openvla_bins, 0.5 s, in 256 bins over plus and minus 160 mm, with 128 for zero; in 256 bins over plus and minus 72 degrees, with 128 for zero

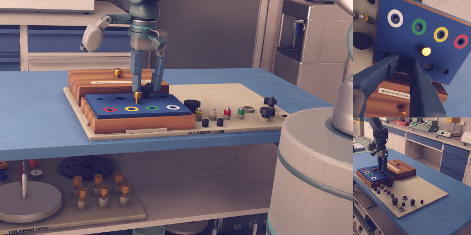R -95 -74 1337, -8 94 32, -94 4 -35, 31. Base. Camera 455, 8 -94 -33

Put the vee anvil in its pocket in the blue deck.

127 135 131 128 128 128 59 128 128 128
